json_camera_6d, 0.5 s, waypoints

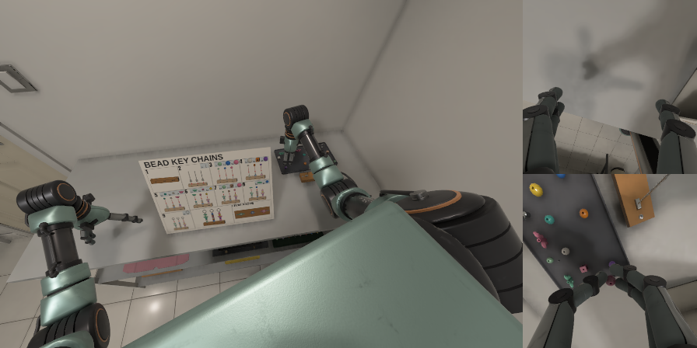R 122 -67 809, 0 58 81, -16 80 -58, 6, tips 0 -12 145, 12 8 146, -12 14 147. L -512 194 611, 0 58 81, 90 -36 26, 126, tips 0 75 145, 12 -74 147, -12 -74 147. Base. Camera 1486, 0 -58 -81
{"right": {"position": [0.122, -0.067, 0.809], "rotation": [0.987, 0.133, -0.095, -0.164, 0.801, -0.576], "gripper": 0.006, "thumb": [0.000, -0.012, 0.145], "index": [0.012, 0.008, 0.146], "middle": [-0.012, 0.014, 0.147]}, "left": {"position": [-0.512, 0.194, 0.611], "rotation": [-0.440, -0.729, 0.524, 0.898, -0.356, 0.258], "gripper": 0.126, "thumb": [0.000, 0.075, 0.145], "index": [0.012, -0.074, 0.147], "middle": [-0.012, -0.074, 0.147]}, "base": [0.000, 0.000, 0.000]}

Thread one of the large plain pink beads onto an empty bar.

{"right": {"position": [0.134, -0.072, 0.805], "rotation": [0.987, 0.134, -0.094, -0.164, 0.801, -0.576], "gripper": 0.003, "thumb": [0.000, -0.010, 0.145], "index": [0.012, 0.008, 0.146], "middle": [-0.012, 0.012, 0.146]}, "left": {"position": [-0.511, 0.193, 0.610], "rotation": [-0.440, -0.730, 0.523, 0.898, -0.356, 0.259], "gripper": 0.126, "thumb": [0.000, 0.075, 0.145], "index": [0.012, -0.074, 0.147], "middle": [-0.012, -0.074, 0.147]}, "base": [0.000, 0.000, 0.000]}
